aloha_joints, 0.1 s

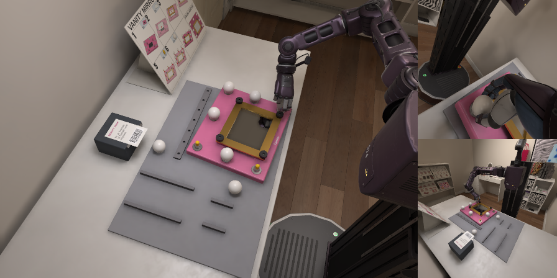R joints 92 78 -122 99 129 -64 -107, 336 -309 64, 1 2 -100, -30 95 2, 32, tips 10 13 104, 21 57 105, 5 58 103, -8 36 47, -18 35 43. Torso joints 671. Base. Camera 374 517 943, 15 -55 -82, -95 -32 4
[1.605, 1.357, -2.125, 1.724, 2.244, -1.121, -1.859, 0.39, 0.010, 0.013, 0.104, 0.021, 0.057, 0.105, 0.005, 0.058, 0.103, -0.008, 0.036, 0.047, -0.018, 0.035, 0.043, 0.671, 0.000, 0.000, 0.000]

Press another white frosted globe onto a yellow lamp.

[1.573, 1.333, -2.138, 1.702, 2.236, -1.089, -1.872, 0.21, 0.016, 0.051, 0.091, 0.018, 0.042, 0.100, 0.004, 0.045, 0.099, -0.009, 0.036, 0.046, -0.018, 0.035, 0.043, 0.669, 0.000, 0.000, 0.000]
